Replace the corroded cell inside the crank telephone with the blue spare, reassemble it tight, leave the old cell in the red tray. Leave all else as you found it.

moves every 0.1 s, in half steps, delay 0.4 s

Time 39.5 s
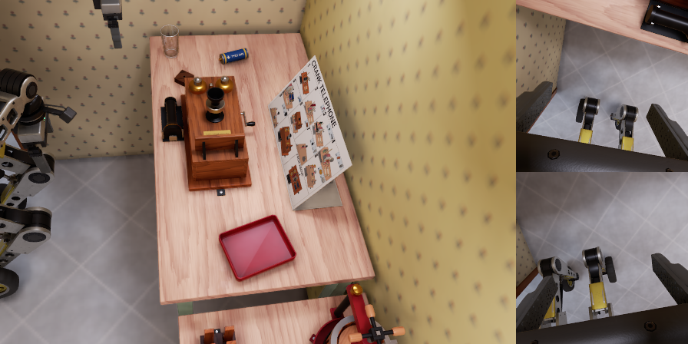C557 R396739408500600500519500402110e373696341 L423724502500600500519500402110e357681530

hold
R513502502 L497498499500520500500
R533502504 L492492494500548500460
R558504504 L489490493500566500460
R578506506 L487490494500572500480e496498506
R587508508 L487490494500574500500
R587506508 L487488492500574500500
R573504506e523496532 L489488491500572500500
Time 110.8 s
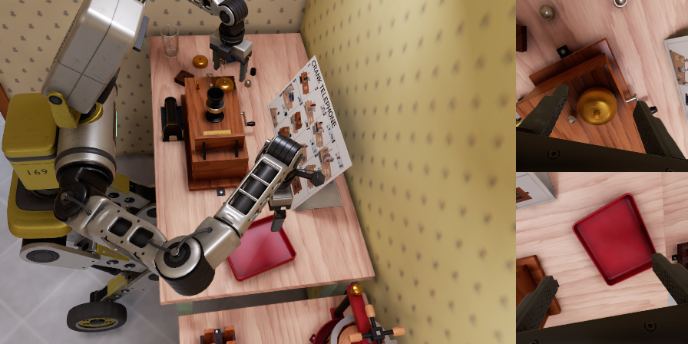C557 R531741379500600500516500401110e488696322 L501745490501600500585500448076e443693534

hold
L502512499
L502522499
L501530502
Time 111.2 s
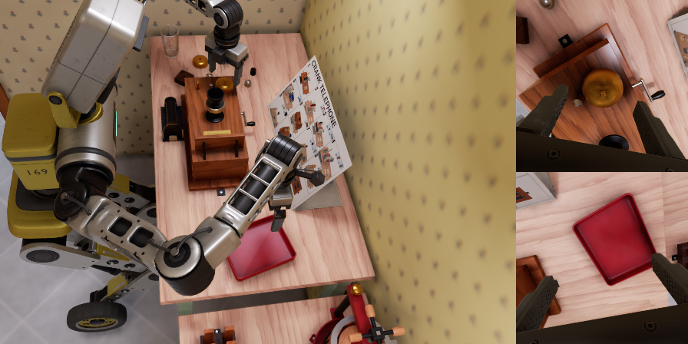C557 R531741379500600500516500401110e488696322 L499744488500600500583500445076e443693533

L501534502
L500532500
L500526500
L500520500
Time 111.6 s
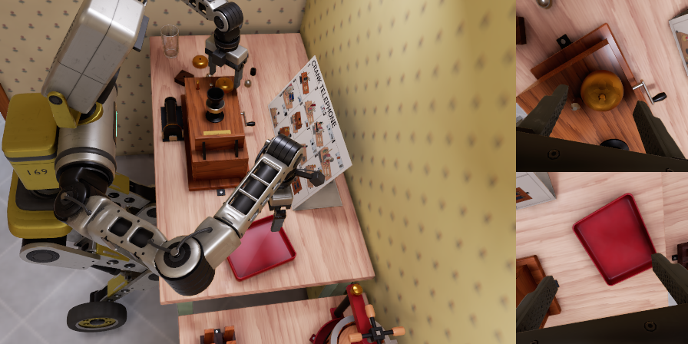C557 R531741379500600500516500401110e488696322 L499748488500600500583500445076e444694534

L500512500
hold
hold
L500500500500500500460
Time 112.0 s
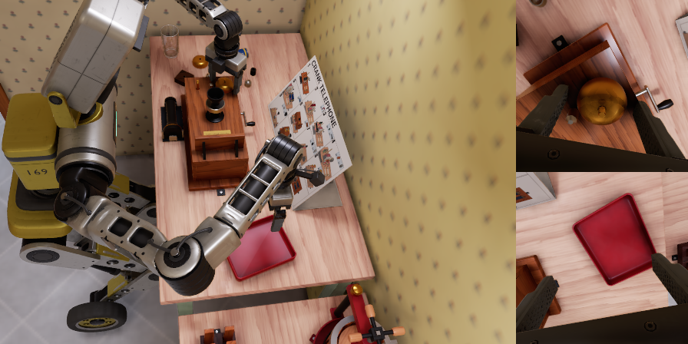C557 R531741379500600500516500401110e488696322 L499754488500600500583500445076e444697534

L500500500500500500460
L500502500500500500460
L500502500500500500490
L500502500500500500490
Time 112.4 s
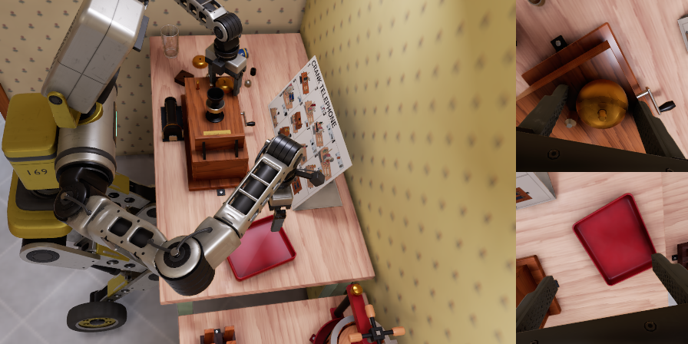C557 R531741379500600500516500401110e488696322 L499755488500600500584500445059e444697534

L500502500500500500490
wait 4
L500482500e497488497
L500460500e494480494
L500438500e493476492
L503430501500502500500
L512440511500506500500
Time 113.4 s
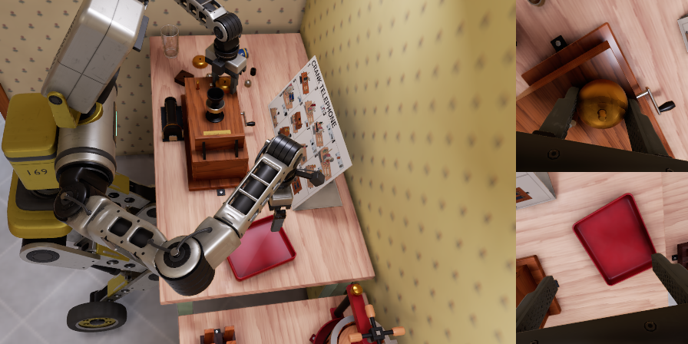C557 R531741379500600500516500401110e488697322 L499754488500600500584500445053e444696534

L524464524500512500500
L543492541500516500500
L558514555500520500500
L570530566500522500500
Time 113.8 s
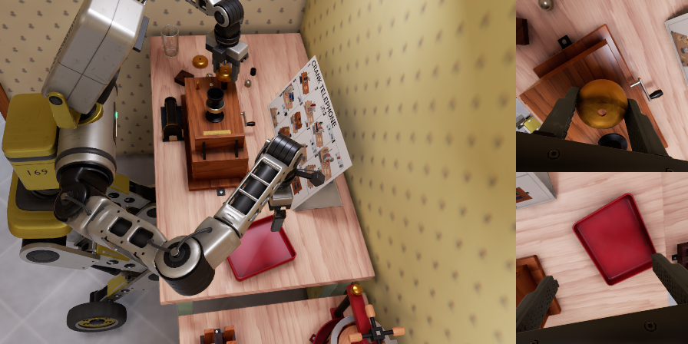C557 R531741379500600500516500401110e488697322 L500740489500600500582500443053e443692533

L573538569500524500500e532518490
L573544569502524499500e536520486
L570548568501524497500e539522483
L569556564501524497500
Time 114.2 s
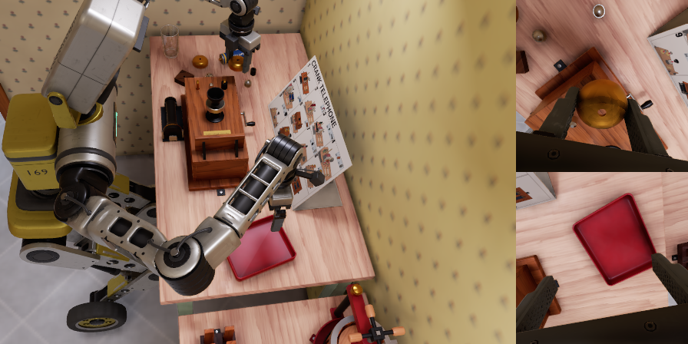C557 R531741379500600500516500401110e488697322 L512742500500600499573500432053e448695532

L566560561501524497500
L558568555502524499500
L551574549502524499500
L540580538501522497500
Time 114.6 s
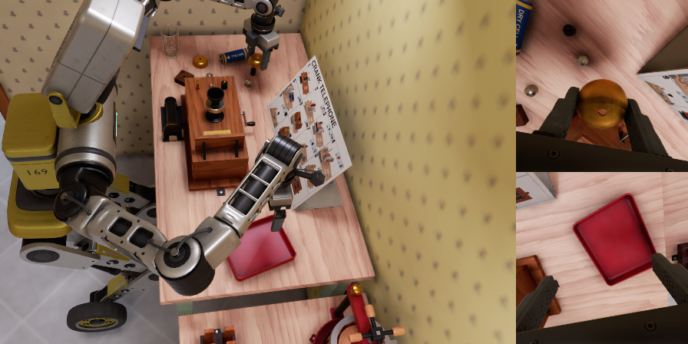C557 R531741379500600500516500401110e488697322 L527752514500600499560500420053e456700528

L529580524501520497500
L517568513500516500500
L508552504500510500500
L500526500
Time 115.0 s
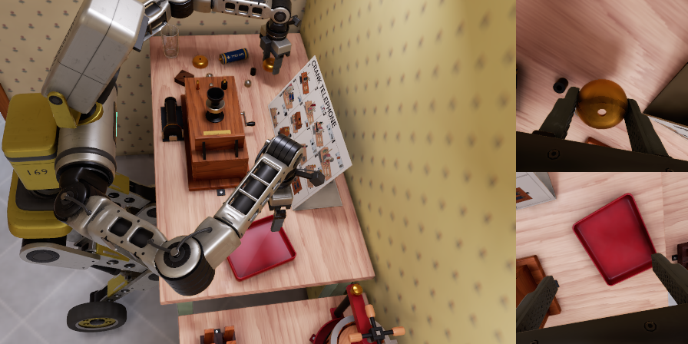C557 R531741379500600500516500401110e488697322 L538768525500600500545500411053e466710522

L500508500
hold
hold
L500508500e499498498
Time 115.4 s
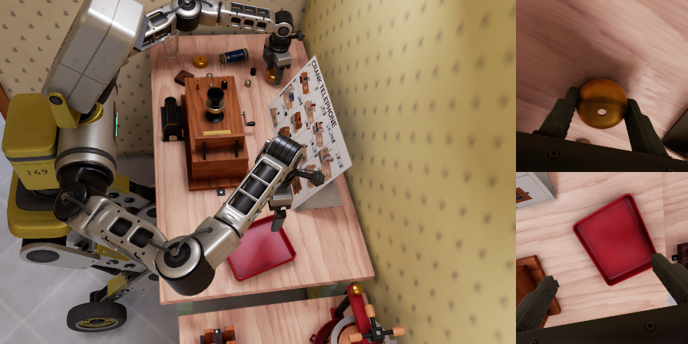C557 R531741379500600500516500401110e488697322 L540780526500600500538500407053e469716520

L500518500e501502497
L500516500
L500512500500500500520
hold
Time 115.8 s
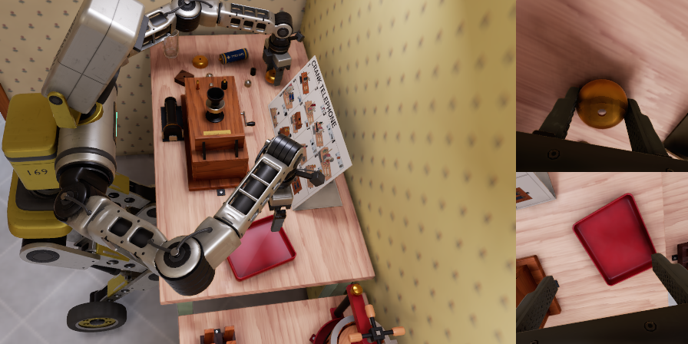C557 R531741379500600500516500401110e488697322 L540780527500600500538500407053e469716520

hold
hold
hold
hold
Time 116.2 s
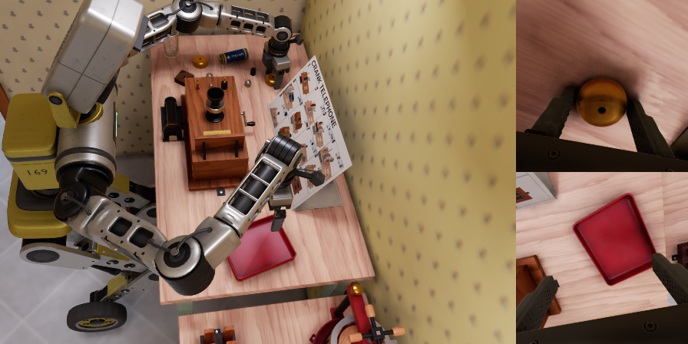C557 R531741379500600500516500401110e488697322 L540783527500600500538500407073e469717520

L498476501
L497448499500502500465
L494420494500510500500
L487410487500518500500
L473414475500522500500e466448519
L457426459500524500500
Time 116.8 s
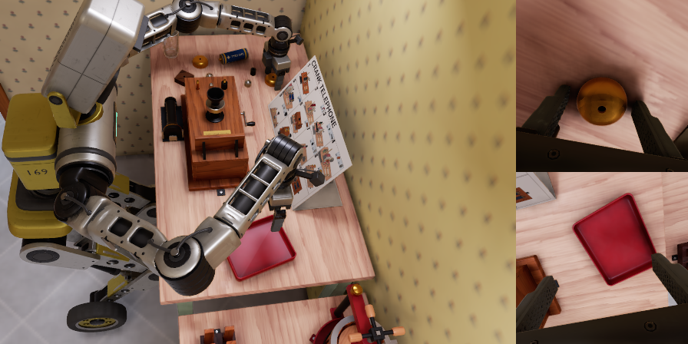C557 R531741379500600500516500401110e488697322 L540779527500600500538500407073e468714521

L440442446500524500500
L433454436498526501500
L427460431499526503500
L427462431501526502500
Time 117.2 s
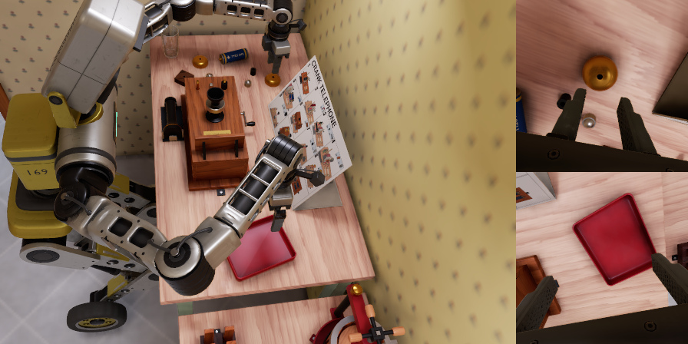C557 R531741379500600500516500401110e488697322 L536761522500600500525500403038e462704525

L427462429500526500500e461478517
L427464429498526501500e466478513
L427470431499524503500e473482509
L433480436499522503500
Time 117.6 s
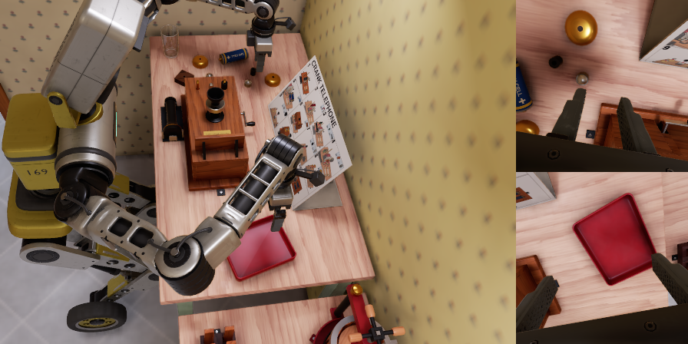C557 R531741379500600500516500401110e488697322 L521751509500600500506500400038e451700531

L448494450499518503500
L466506467498512501500
L484508484498506501500
hold
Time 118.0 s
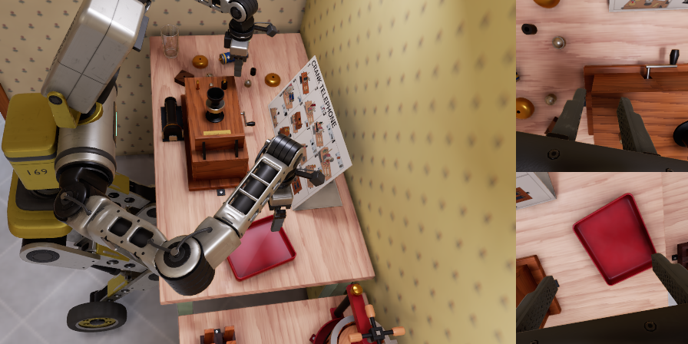C557 R531741379500600500516500401110e488697322 L505744494501600501487501401038e445696534

hold
hold
L502510499
L502522499
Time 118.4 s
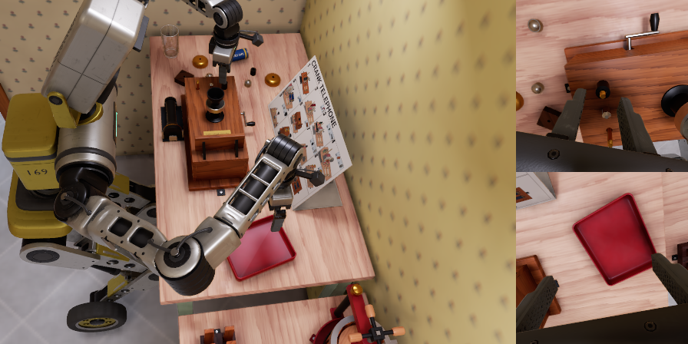C557 R531741379500600500516500401110e488697322 L499744488500600500479500402038e444696534

L500530500
L500532500
L500530500
L500526500
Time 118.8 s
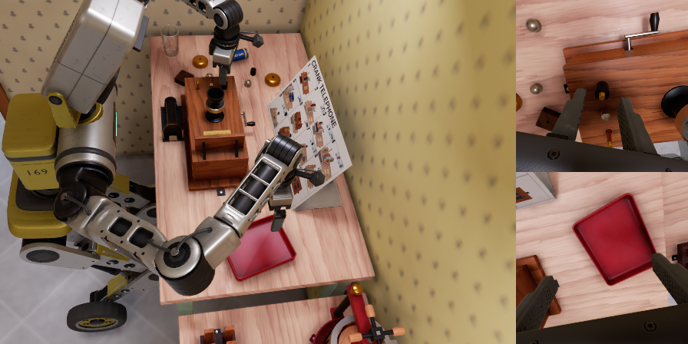C557 R531741379500600500516500401110e488697322 L499747488500600500479500402038e444697534

L500520500
L500512500
hold
hold
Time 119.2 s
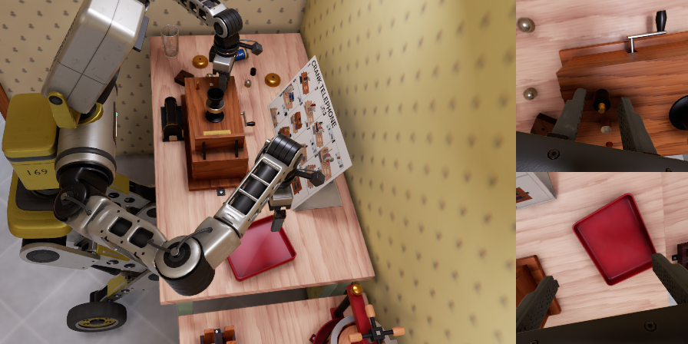C557 R531741379500600500516500401110e488697322 L499753488500600500479500402038e445699535

L500500500500500500462
hold
hold
hold
hold
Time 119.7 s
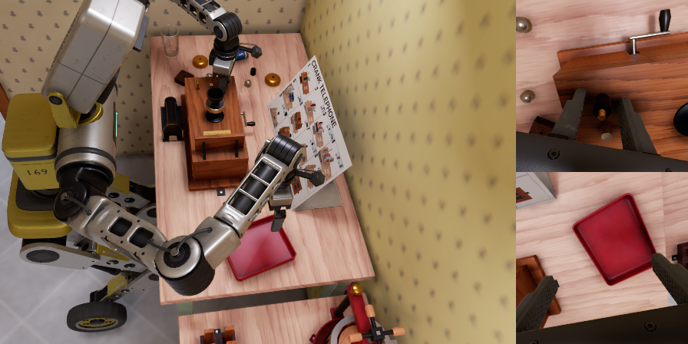C557 R531741379500600500516500401110e488697322 L499755488500600500479500402038e445700535

hold
L500480500
L500458500
L500438500500502500500e497472490
L503430503500504500500e496468489
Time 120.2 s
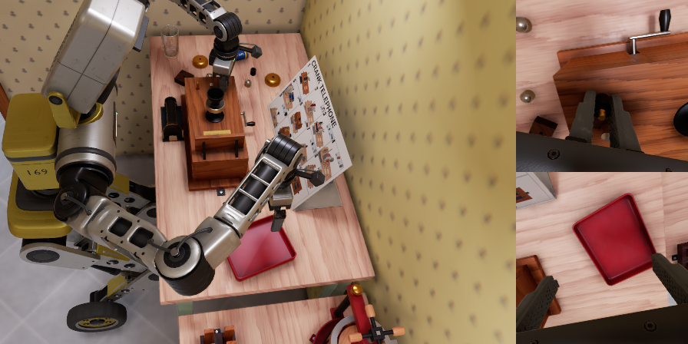C557 R531741379500600500516500401110e488697322 L499755488500600500479500402016e445700535

L510444518500506500500
L522470535500510500500
L536498558500516500500
L547520575502520499500
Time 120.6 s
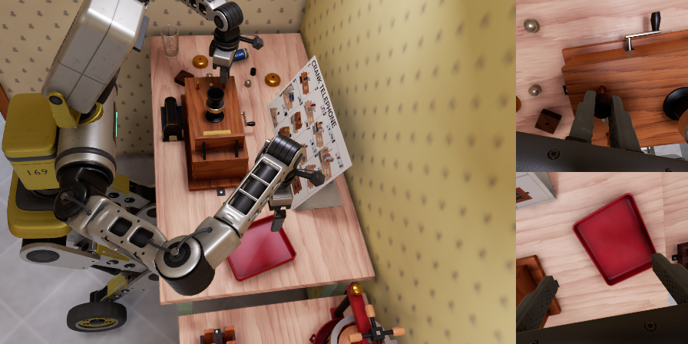C557 R531741379500600500516500401110e488697322 L500743488500600500478500402016e444695534

L553538586502522499500
L554546588500522500500
L554550588500524500500e515520499
L553552586502524499500
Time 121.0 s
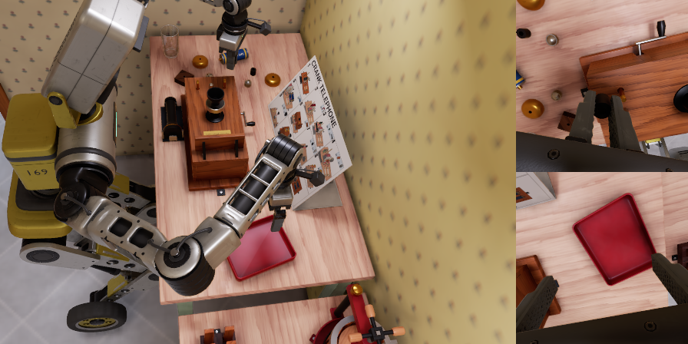C557 R531741379500600500516500401110e488697322 L507741499500600500467500406016e444697534

L552554584501524497500
L552558582501524497500
L549562581501524497500
L549566579502524499500
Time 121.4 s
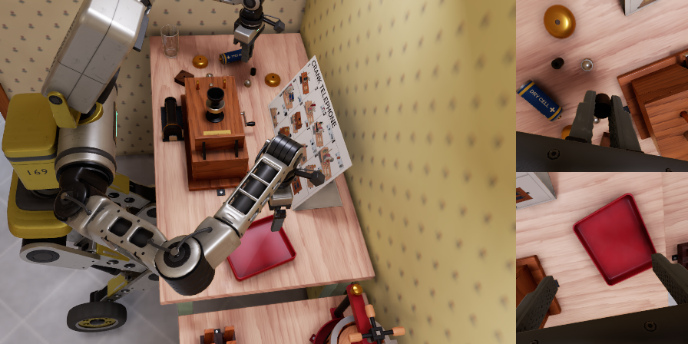C557 R531741379500600500516500401110e488696322 L518751518499600499451499413016e448702534

L546572569502522499500
L539576557501520497500
L524566536501516497500
L511552515502510499500
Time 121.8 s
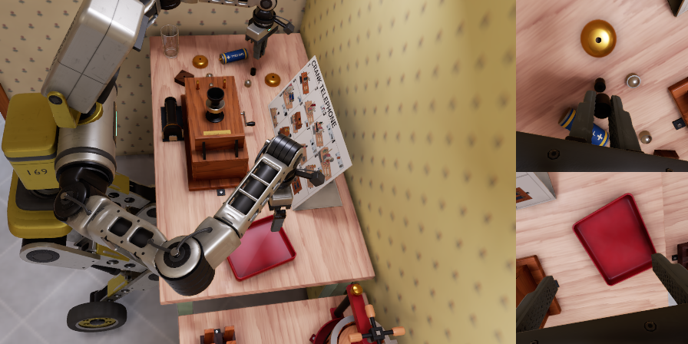C557 R531741379500600500516500401110e488696322 L528764536499600499436499423016e457709530

L506528504
L502510499
hold
L500500500
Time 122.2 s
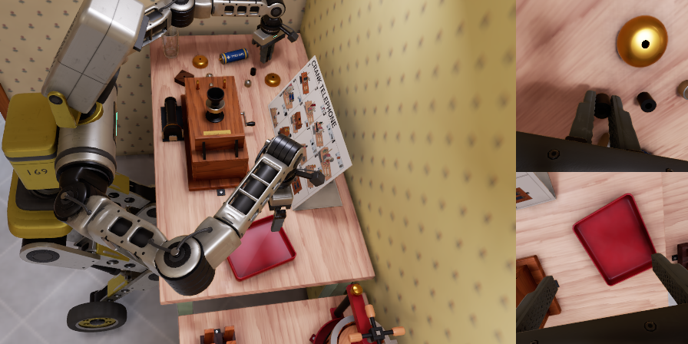C557 R531741379500600500516500401110e488696322 L534778545500600500428500431016e465718525

hold
L500510500
L500518500
L500516500
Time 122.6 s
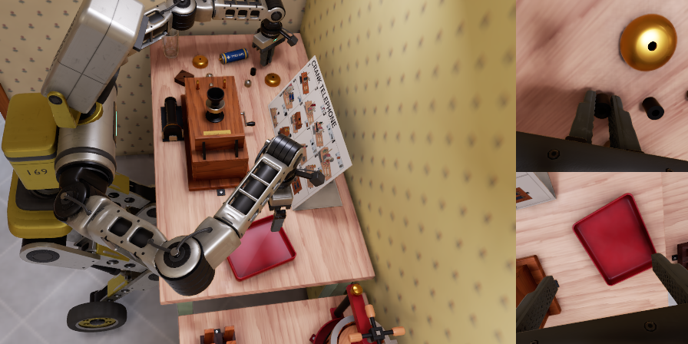C557 R531741379500600500516500401110e488696322 L534779545500600500428500431016e465718525

L500510500500500500517
hold
hold
hold
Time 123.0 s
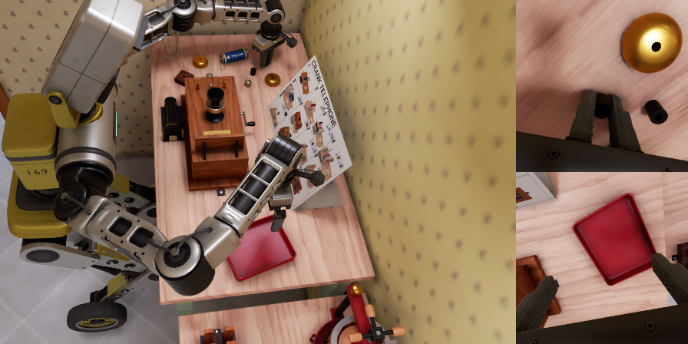C557 R531741379500600500516500401110e488696322 L534782545500600500428500431016e465720525

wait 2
R494490513500530500460 L500474500e497478499
R488480527500560500460 L499448498500502500514e494470502
R484478535500572500468 L496436487499510498500e485466511
R483486539500574500500 L489440474500520500500
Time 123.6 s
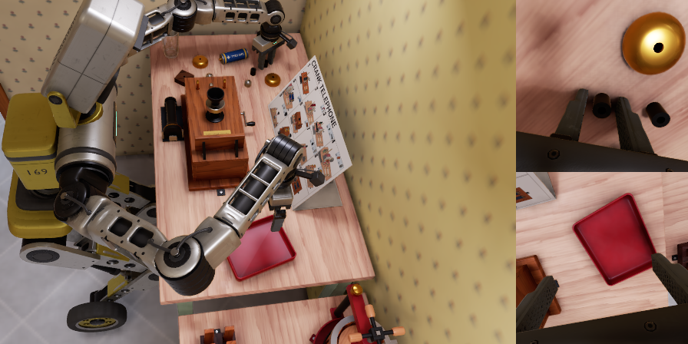C557 R531741379500600500516500401110e488696322 L534783545500600500428500431033e465720525

R481490540500576500500 L478440450500528500500
R480490542500578500500 L472444433500532500500
R480492542500578500500e500472527 L474458439500528500500
R480494542500576500500 L481474454498520501500
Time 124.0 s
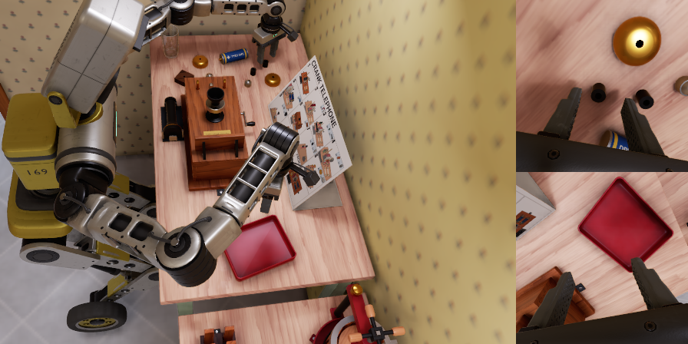C557 R528737386500600500467500406066e488692326 L533770542500600500423500437047e462713527

R480494542500576500500 L488488476499512503500
R480494542500576500500 L497496490
R482494542500576500500 L501500497500500500500
R482494542502576499500e495472531
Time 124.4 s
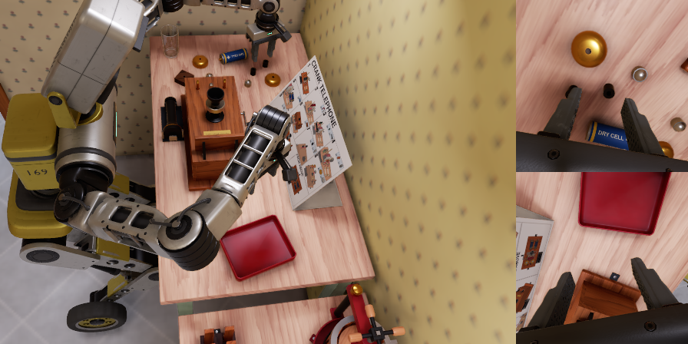C557 R524735395500600499421499439066e489687332 L528761529501600500411501453047e455708531

R480496542502578499500e492470534
R480496542500578500500e493472536
R480496542500576500500
R482496542500576500500
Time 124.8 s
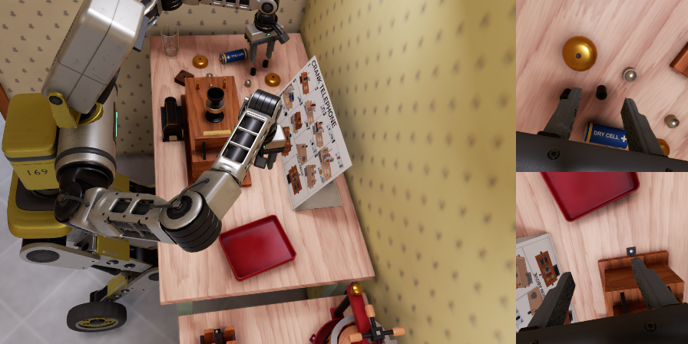C557 R519734404500600500400500491066e488682339 L527760528500600500411500455047e455707531

R482496542500576500500
R480496542500576500500
R480496542499576498500e482470542
R480496542500576500500e479470545
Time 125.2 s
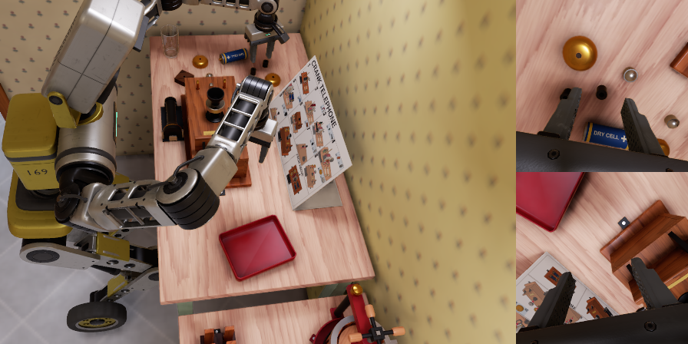C557 R515733413500600499412500547066e487676347 L527760528500600500411500455047e455707531

R480496542500576500500
R480498542500576500500
R481498544500576500500
R482496542500576500500
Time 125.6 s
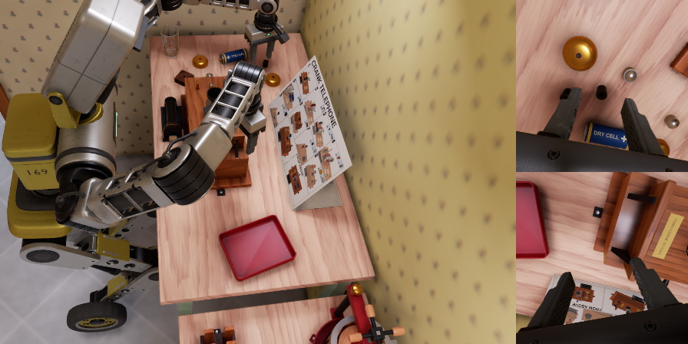C557 R511732422500600499451501587066e483670356 L527761528500600500411500455047e455707531

R482496542500576500500
R480498542500576500500
R480498542499576498500
R480498542499576498500e465482549
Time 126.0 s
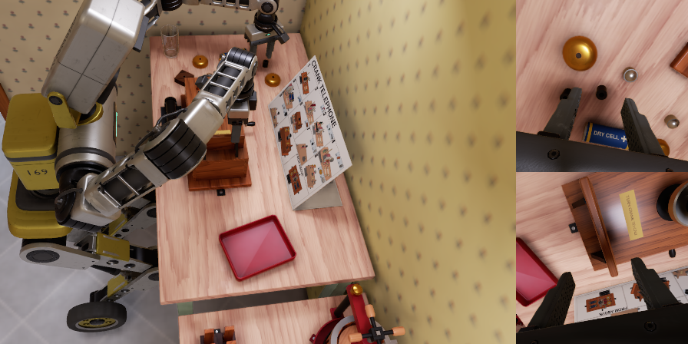C557 R507732432500600499506501600066e479666366 L527761528500600500411500455047e455707531

R480496542502576499500e471488545
R480498542502576499500e483500539
R482498542500576500500e496508533
R480498542500576500500e493506536
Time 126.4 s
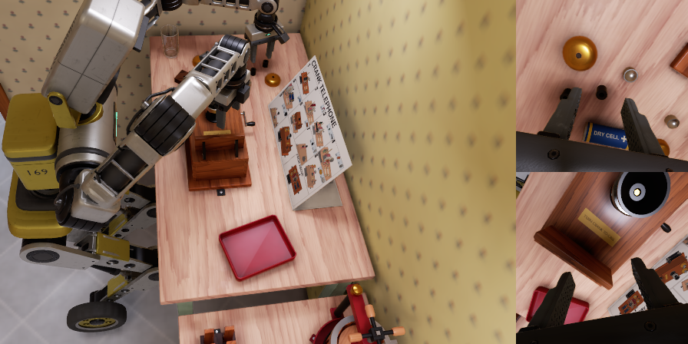C557 R502731441500600499560501580066e473663377 L527760528500600500411500455047e455707531

R480498542500576500500
R480498542500576500500
R483498539500572500500
R485498532500562500500e488508529
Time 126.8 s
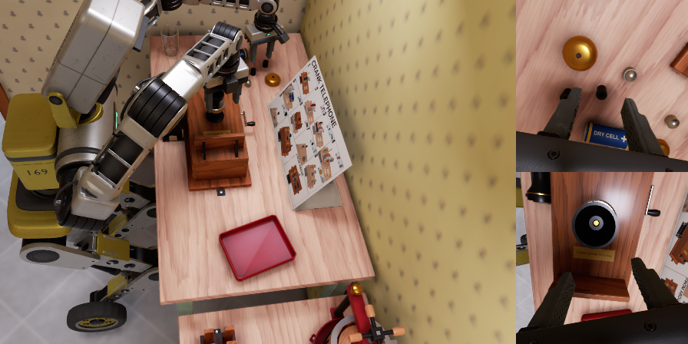C557 R498731450500600499594500535066e470663385 L527760528500600500411500455047e455707531

R492498520500536500500e502508512
R498500507502512499500
hold
hold
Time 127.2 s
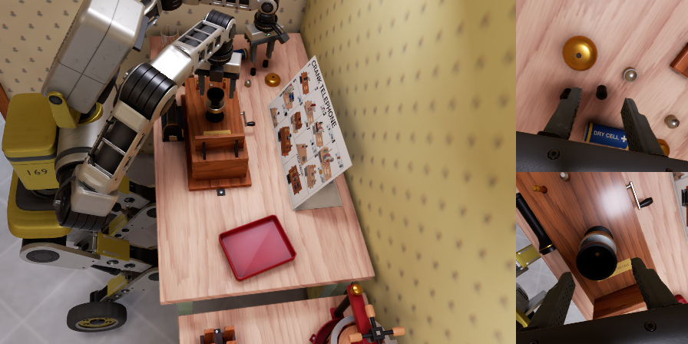C557 R494730458500600499599500483066e465664394 L527761528500600500411500455047e455707531

R500514500
R500526500
R500532500
R500528500
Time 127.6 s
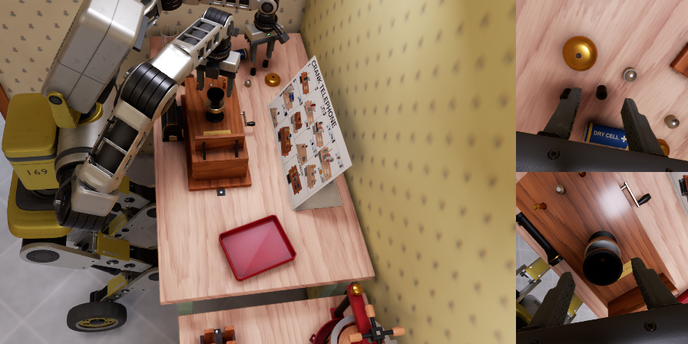C557 R494730459500600500598500478066e465664394 L527761528500600500411500455047e455707531

R500518500
R502510499
hold
hold
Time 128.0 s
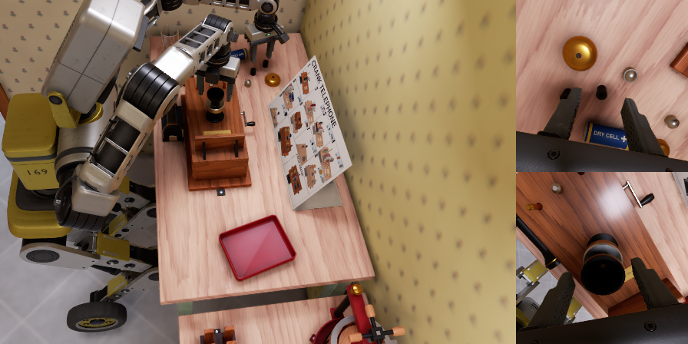C557 R494736459500600500598500478066e466665394 L527761528500600500411500455047e455707531

R500500500500500500460
R500500500500500500460
R500500500500500500460
R498500501500500500490
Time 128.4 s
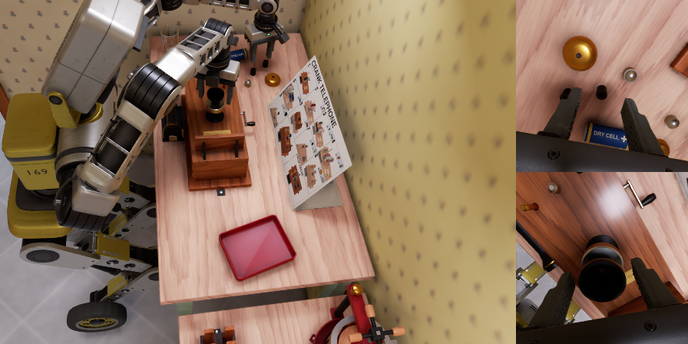C557 R494737459500600500598500478066e467665394 L527761528500600500411500455047e455707531

R498500501500500500490
R498500501500500500490
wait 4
R498500501500454500500
R498500501500408500500
R498500501500390500500
R498500501500388500500
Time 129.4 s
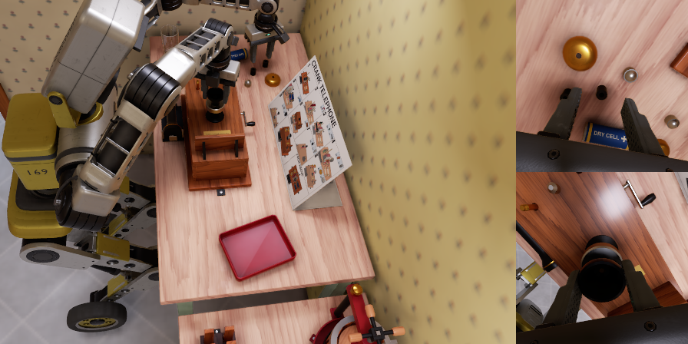C557 R494737459500600500598500478045e467665394 L527761528500600500411500455047e455707531

R498500501500386500500
R498500501500388500500
R498500501500388500500
R498500501500388500500
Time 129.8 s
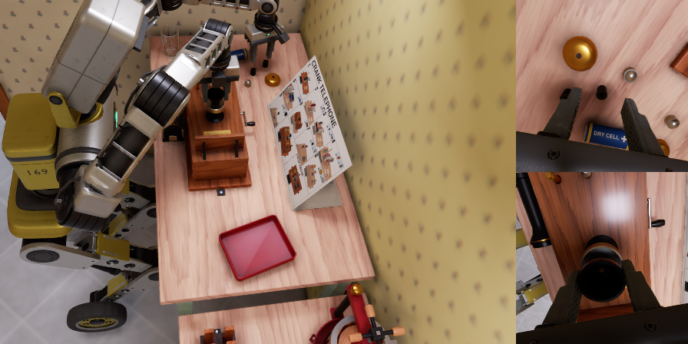C557 R494737459500600500591500541045e474669391 L527761528500600500411500455047e455707531

R498500501500388500500
R498500501501388502500e521522493
R498500501501388502500
R498500501500388500500
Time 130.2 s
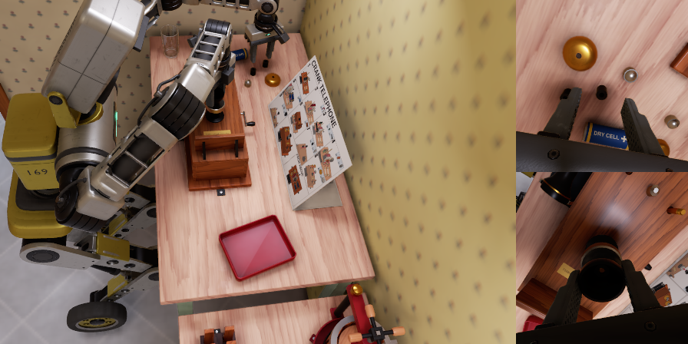C557 R494737459501600500531500595045e481674389 L527761528500600500411500455047e455707531

R498500501500388500500
R498500501500390500500
R498500501500390500500
R497500499500388500500
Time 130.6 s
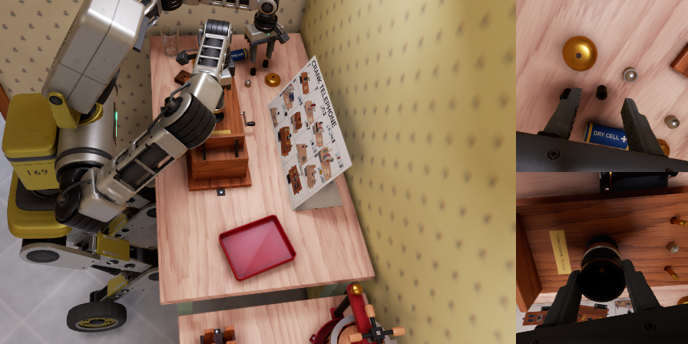C557 R494737459500600500450500587045e485679388 L527761528500600500411500455047e455708531

R497500499500388500500
R497500499500388500500e511518501
R498500501500388500500
R498500501500388500500
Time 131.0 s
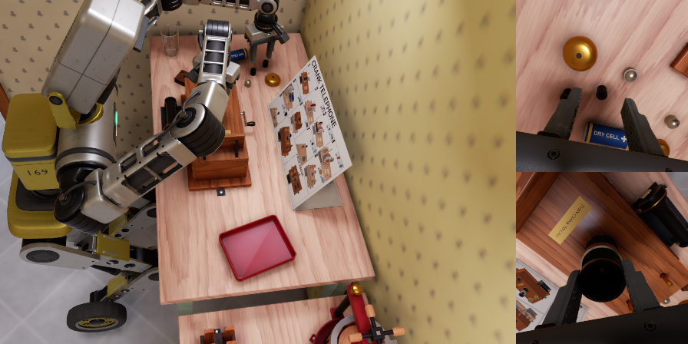C557 R494737459500600500402500521045e489685387 L527761528500600500411500455047e455707531

R498500501500388500500
R499500498500390500500
R500500500500390500500
R500500500500388500500
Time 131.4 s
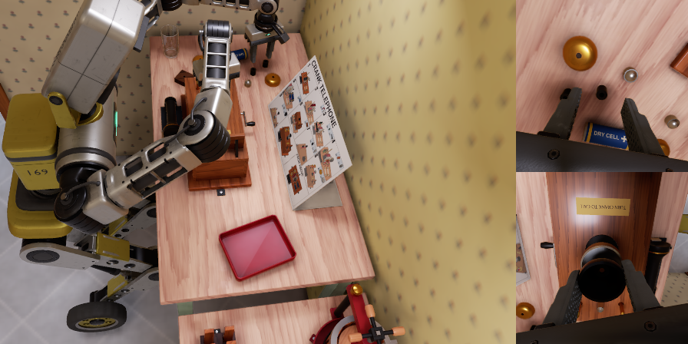C557 R494737459500600500419500442045e492689387 L527761528500600500411500455047e455708531

R500500500500388500500e505512503
R500500500500388500500
R500500500500388500500
R500500500500394500500
